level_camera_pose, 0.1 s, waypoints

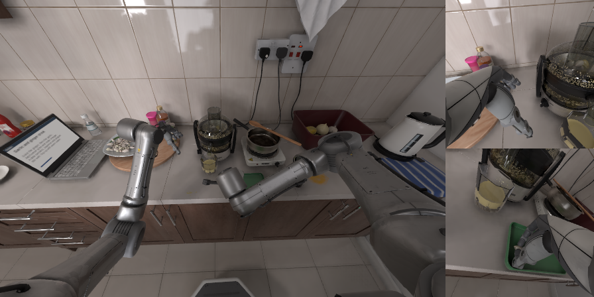R 40 590 369, 0 100 -1, 29 1 96, 0, tips 18 40 123, 19 64 124, 7 48 74, -11 44 66. L -208 466 537, 49 86 11, 20 1 -98, 101, tips 9 7 134, 25 -110 136, 6 -110 136, -11 -110 132. Base. Head -3 43. Camera 598, 0 68 73, 100 0 0
R510647342500600499529501596000t500500500i500500500m500500500r500500500 L448616384549586511520501402101t500500500i500500500m500500500r500500500 B500500500 E500500

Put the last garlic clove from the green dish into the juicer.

R510646342t500504499i500497498r500499501 Lt500501500m500499500r500499500 B500499500 E500499
